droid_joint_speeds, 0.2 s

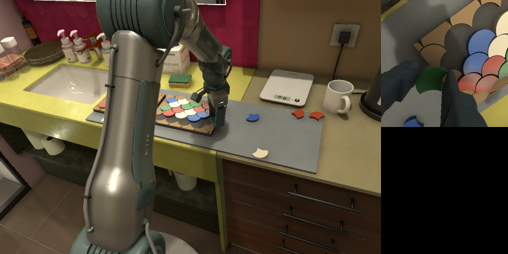R joints -2 31 104 12 37 44, 609 47 882, 15 12 -98, 76 62 20, 37. Torso joints 109. Base. Camera -75 -242 1500, 65 37 -67, 40 -91 -12

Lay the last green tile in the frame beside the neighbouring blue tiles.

[-0.26, 0.06, -0.03, -0.14, -0.11, 0.57, 0.65, 0.000, 0.000, 0.000, 0.00]
